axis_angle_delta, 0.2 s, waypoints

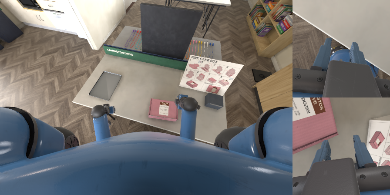R 403 -241 178, 49 -7 -87, 86 -13 50, 49. L 356 280 104, 37 5 -93, 13 -99 0, 40. Base. Head 0 63. Camera 93 0 842, 45 0 -89, 0 -100 0

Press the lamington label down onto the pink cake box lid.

right position: -2.5 -9.0 2.5; rotation: -0.45 -0.89 -0.05 1.1; gripper: 6.0
left position: 0.0 0.0 0.0
base: 0.0 0.0 0.0
